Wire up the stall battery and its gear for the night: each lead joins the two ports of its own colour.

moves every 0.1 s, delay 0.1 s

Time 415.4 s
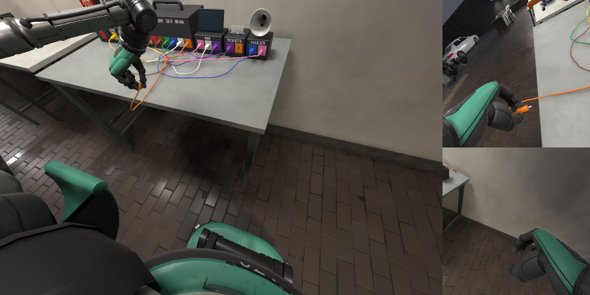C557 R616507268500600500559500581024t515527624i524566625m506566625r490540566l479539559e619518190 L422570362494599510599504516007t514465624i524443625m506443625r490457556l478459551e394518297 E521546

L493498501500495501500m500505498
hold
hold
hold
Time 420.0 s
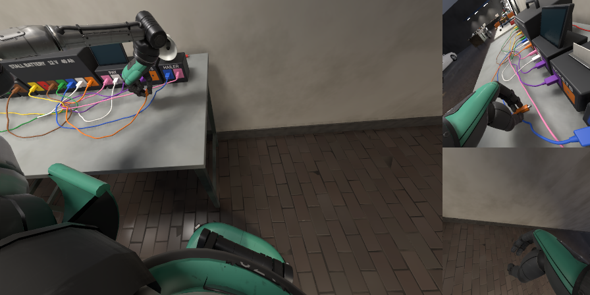C557 R616507268500600500559500581024t515527624i524566625m506566625r490540566l479539559e619518190 L421584370493599511598505519006t515465624i523443626m505444625r490457556l478459551e400519303 E521546

hold
L500496510500501500500t502482493
L499493521500502500500
L499494526e517494511
L499497525500501500500
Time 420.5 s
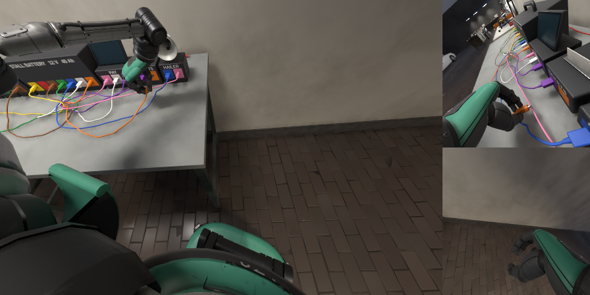C557 R616507268500600500559500581024t515527624i524566625m506566625r490540566l479539559e619518190 L421582375493599511598505518006t514465624i523443626m505444625r490457556l478459551e405518306 E521546

L499498525501501500500
L498500524501502500500
L499501520
L500502514
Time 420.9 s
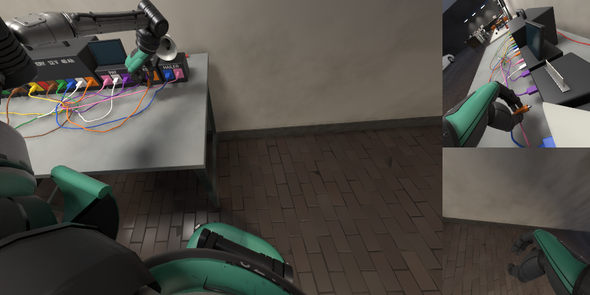C557 R616507268500600500559500581024t515527624i524566625m506566625r490540566l479539559e619518190 L421582385494599511599505516006t514465624i523443626m505444625r490457556l478459551e412518310 E521546

L500504508
L500504505
L499503503
L500501502
